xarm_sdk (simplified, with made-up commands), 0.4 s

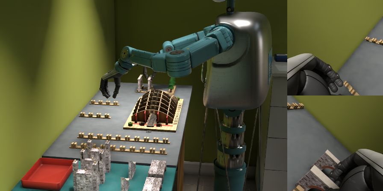R 581 -372 73, 3 0 -100, 98 19 3, 6, tips 15 35 124, 24 56 126, 6 56 126. L 499 381 202, 0 0 -100, -100 0 0, 14, tips 15 -32 124, 24 -62 125, 7 -61 126. Base. Camera -295 2091 817, 33 -89 -31, -94 -35 0
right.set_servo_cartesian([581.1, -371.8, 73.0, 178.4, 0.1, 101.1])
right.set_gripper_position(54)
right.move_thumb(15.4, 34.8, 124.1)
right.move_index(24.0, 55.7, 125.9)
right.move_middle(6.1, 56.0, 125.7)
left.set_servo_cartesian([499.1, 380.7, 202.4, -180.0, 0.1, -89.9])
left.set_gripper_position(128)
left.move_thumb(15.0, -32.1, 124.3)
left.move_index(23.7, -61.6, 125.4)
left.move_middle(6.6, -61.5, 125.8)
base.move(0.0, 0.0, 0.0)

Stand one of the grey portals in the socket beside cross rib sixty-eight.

right.set_servo_cartesian([580.5, -370.5, 99.1, 178.5, -0.1, 101.3])
right.set_gripper_position(0)
right.move_thumb(16.3, 50.7, 119.1)
right.move_index(22.0, 46.6, 122.9)
right.move_middle(6.0, 47.9, 121.7)
left.set_servo_cartesian([499.2, 380.6, 202.3, -180.0, 0.1, -89.9])
left.set_gripper_position(131)
left.move_thumb(15.0, -32.2, 124.3)
left.move_index(23.7, -61.7, 125.3)
left.move_middle(6.5, -61.5, 125.8)
base.move(0.0, -0.2, 0.0)
